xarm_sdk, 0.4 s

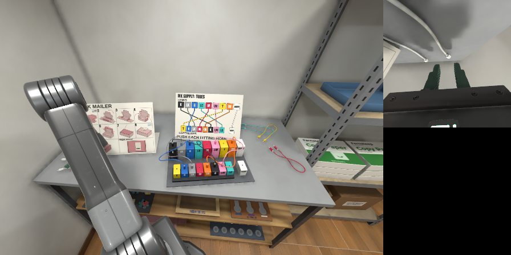R 677 150 51, 44 69 -57, -84 54 0, 28. Base. Head -38 39. Camera -100 -53 681, 62 -48 -62, -61 -79 0
arm.set_servo_cartesian([677.1, 149.5, 51.2, -179.9, 55.6, -122.5])
arm.set_gripper_position(214)
base.move(0.0, 0.0, 0.0)
head.move(-37.6, 38.5)

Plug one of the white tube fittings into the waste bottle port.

arm.set_servo_cartesian([697.2, 182.5, 24.3, -179.9, 55.6, -122.5])
base.move(-0.1, -0.1, 0.0)
